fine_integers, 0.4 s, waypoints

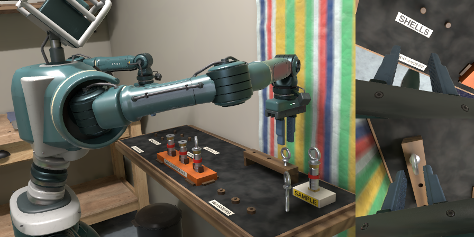R 563 -303 142, -1 0 -100, -100 -3 1, 26. L 405 297 144, 1 0 -100, 25 -97 1, 42. Base. Camera -151 -1025 484, 44 86 -25, 88 -48 -8
56320,-30269,14159,22503,-21844,-53,2585,40510,29705,14373,31123,3945,81,4206,0,0,0

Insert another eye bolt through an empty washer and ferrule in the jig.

56316,-30268,9793,22215,-22130,-70,2585,40505,29706,14374,31122,3942,80,4206,-19,23,0
